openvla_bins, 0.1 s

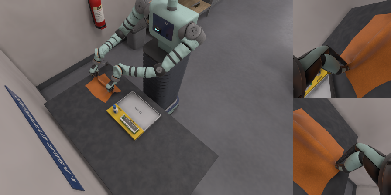R -417 -173 1335, -3 54 84, -71 58 -40, 0, tips 12 25 104, 15 34 102, 5 38 53. L -275 -50 1259, -3 55 84, 71 -58 40, 0, tips 13 -26 104, 15 -38 104, 5 -38 53. Base. Camera 1083, 2 -54 -84

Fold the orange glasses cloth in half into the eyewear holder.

128 123 120 128 128 128 0 128 128 128 128 128 128 128 128 128 127 123 120 128 128 128 0 128 128 128 128 128 128 128 128 128 128 128 128
